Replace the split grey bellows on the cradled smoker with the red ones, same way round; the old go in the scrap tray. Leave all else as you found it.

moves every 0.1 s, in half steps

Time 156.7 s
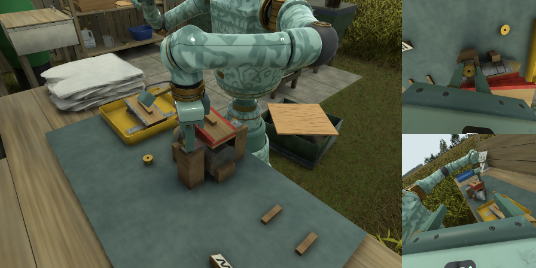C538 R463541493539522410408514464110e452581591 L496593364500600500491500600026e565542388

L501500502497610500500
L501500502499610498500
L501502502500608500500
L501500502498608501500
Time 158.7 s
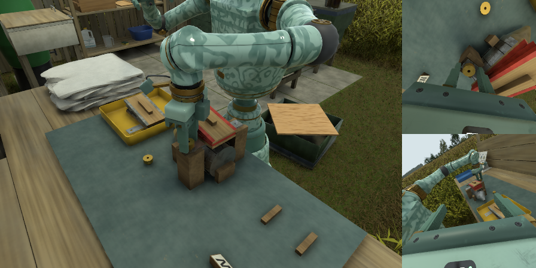C538 R463541493539522410408514464110e452581591 L496593364500600500533500595037e565541388

L501500502500394500500
L503498500500394500500
L503498500501394502500
L500498500501394502500
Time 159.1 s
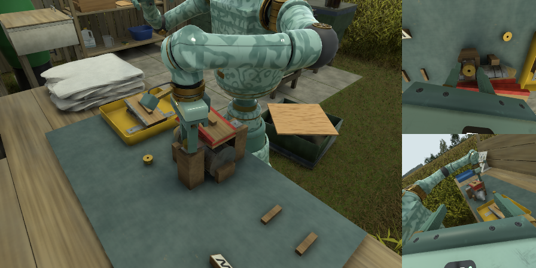C538 R463541493539522410408514464110e452581591 L496593364500600500456500590037e565543388

L500500500502396499500
L500500500502394499500
L501500502502394499500
L501498502500394500500
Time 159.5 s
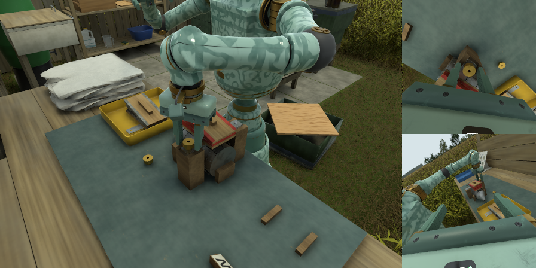C538 R463541493539522410408514464110e452581591 L496593364500600500405500532037e564545388

L501498502500394500500
L500500500500394500500
L500500500500396500500
L503498500503396500500
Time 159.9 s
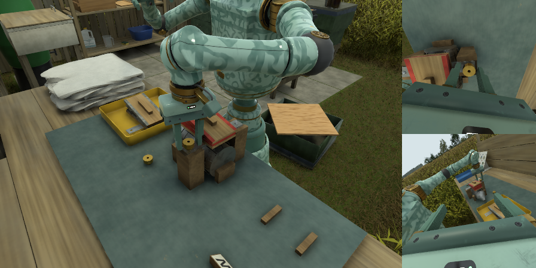C538 R463541493539522410408514464110e452581591 L496593364500600500410500456037e564547388

L503498500501394502500
L500500500500394500500
L500500500502396499500
L500498500502404499479
